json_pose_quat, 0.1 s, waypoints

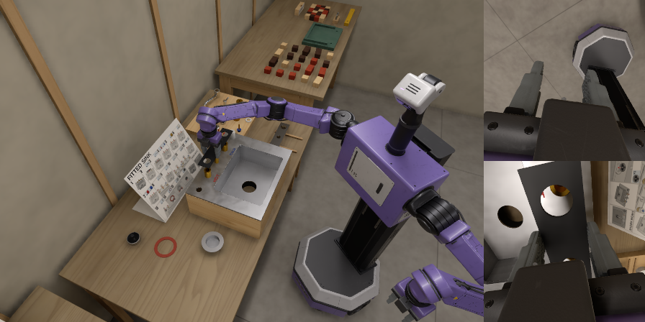R 575 -467 283, -1 0 -100, 64 -77 -1, 55. L 340 399 327, 0 0 -100, 0 -100 0, 51. Base. Camera 883 440 1323, -30 -58 -76, -89 45 0
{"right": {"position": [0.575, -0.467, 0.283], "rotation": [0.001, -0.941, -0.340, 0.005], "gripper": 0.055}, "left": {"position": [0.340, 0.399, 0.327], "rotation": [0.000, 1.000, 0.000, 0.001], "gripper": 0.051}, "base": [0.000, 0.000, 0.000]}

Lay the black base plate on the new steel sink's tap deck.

{"right": {"position": [0.578, -0.470, 0.277], "rotation": [-0.001, -0.940, -0.342, -0.001], "gripper": 0.045}, "left": {"position": [0.340, 0.399, 0.326], "rotation": [0.000, 1.000, 0.000, 0.000]}, "base": [0.001, 0.000, 0.001]}
